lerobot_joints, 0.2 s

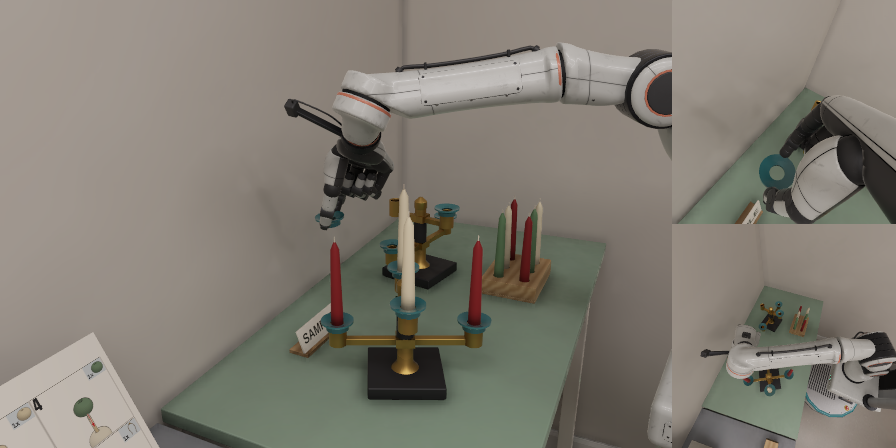R joints -29 32 65 -70 91 87, 758 208 251, 32 7 -95, 33 -94 4, 31, tips 21 31 177, 22 102 178, 9 64 89, -15 61 79, -31 59 72. Torso joints 368. Base. Camera 112 1088 627, 55 -76 -34, -82 -58 -3
{"j1.pos": -29.1, "j2.pos": 31.8, "j3.pos": 65.3, "j4.pos": -70.2, "j5.pos": 91.1, "j6.pos": 87.3, "grip.pos": 23, "thumb_x.pos": 21.0, "thumb_y.pos": 31.0, "thumb_z.pos": 176.5, "index_x.pos": 21.7, "index_y.pos": 101.6, "index_z.pos": 178.0, "middle_x.pos": 9.2, "middle_y.pos": 64.5, "middle_z.pos": 88.7, "ring_x.pos": -14.7, "ring_y.pos": 61.4, "ring_z.pos": 79.5, "little_x.pos": -31.2, "little_y.pos": 59.2, "little_z.pos": 72.1, "t1.pos": 368.4, "forward.pos": 0.0, "left.pos": 0.0, "turn_left.pos": 0.0}

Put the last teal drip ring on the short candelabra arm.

{"j1.pos": -25.5, "j2.pos": 28.1, "j3.pos": 71.6, "j4.pos": -70.1, "j5.pos": 89.4, "j6.pos": 89.8, "grip.pos": 12, "thumb_x.pos": 22.4, "thumb_y.pos": 41.2, "thumb_z.pos": 174.4, "index_x.pos": 22.7, "index_y.pos": 92.2, "index_z.pos": 176.1, "middle_x.pos": 9.3, "middle_y.pos": 64.5, "middle_z.pos": 88.6, "ring_x.pos": -14.7, "ring_y.pos": 61.1, "ring_z.pos": 79.4, "little_x.pos": -30.4, "little_y.pos": 58.8, "little_z.pos": 72.6, "t1.pos": 368.4, "forward.pos": -0.1, "left.pos": -0.1, "turn_left.pos": 0.0}
